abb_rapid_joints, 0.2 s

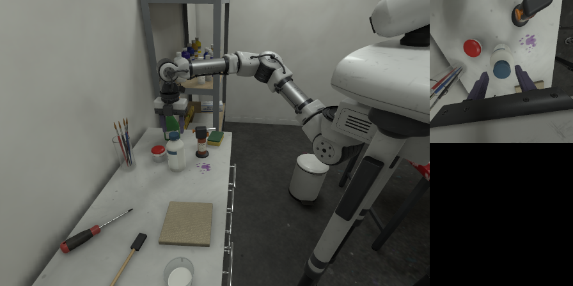R joints 9 119 -96 82 -60 88 116, 705 319 1051, 0 2 -100, -71 -70 -1, 57. Torso joints 609. Camera 55 643 1463, 64 -53 -56, -63 -78 1
MoveAbsJ [9.1,119.3,-95.9,81.6,-59.8,88.0,116.1], vmax, fine, tool0;
g_MoveTo 57.5;
Set_torso [609.3];

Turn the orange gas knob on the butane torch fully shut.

MoveAbsJ [11.0,113.4,-87.6,79.8,-64.3,94.7,105.5], vmax, fine, tool0;
g_MoveTo 52.5;
